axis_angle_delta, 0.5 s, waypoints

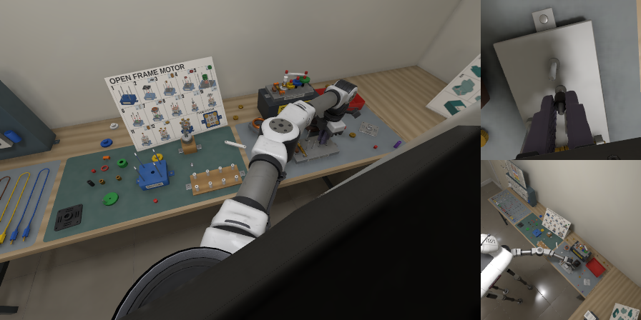R 564 -622 60, -1 0 -100, -97 24 1, 12. Base. Head -30 52. Camera 234 -38 665, 53 -31 -79, -50 -86 0

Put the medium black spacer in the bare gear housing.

position: 0.1 0.0 -1.6; rotation: -0.89 -0.38 0.26 0.1; gripper: 0.0
base: 0.0 0.0 0.0
